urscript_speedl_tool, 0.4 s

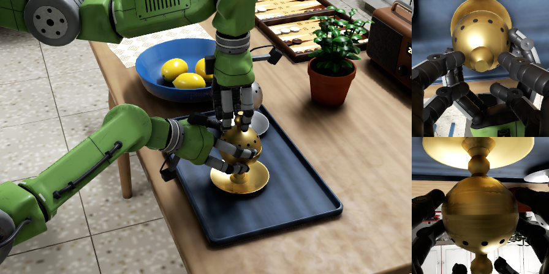R 50 664 898, 74 50 44, -51 0 86, 71, tips 19 -43 146, 18 43 147, -18 44 146, -18 -44 146. L 43 596 902, 0 100 0, 20 0 -98, 32, tips 19 25 147, 18 -23 147, -18 -20 146, -18 19 145. Camera 754, -1 58 82, 100 1 0

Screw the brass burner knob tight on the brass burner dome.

speedl(in_tool([0.000, 0.000, 0.000, 0.00, 0.00, 0.00]), a=5) # right
rq_move(113) # right
set_thumb([0.000, 0.000, 0.000]) # right
set_index([0.000, 0.000, 0.000]) # right
set_middle([0.000, 0.000, 0.000]) # right
set_ring([0.000, 0.000, 0.000]) # right
speedl(in_tool([0.002, 0.001, -0.001, 0.00, 0.00, -0.07]), a=5) # left
rq_move(199) # left
set_thumb([0.001, -0.008, 0.001]) # left
set_index([0.000, 0.008, 0.000]) # left
set_middle([0.000, 0.004, 0.002]) # left
set_ring([0.000, -0.004, 0.001]) # left
